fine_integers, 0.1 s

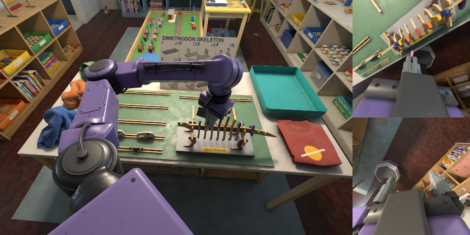R 416 -568 379, 0 0 -100, 0 -100 0, 94. L 434 241 217, 0 1 -100, 1 -100 -1, 5. Base. Head 47 50. Camera 102 57 678, 43 47 -77, 74 -68 0
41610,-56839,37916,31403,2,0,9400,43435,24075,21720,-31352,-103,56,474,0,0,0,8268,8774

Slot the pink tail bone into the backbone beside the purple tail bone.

41603,-56848,37897,31413,-8,-6,9400,47037,19490,23496,-31217,-3243,-71,0,-3,0,1,8256,8770
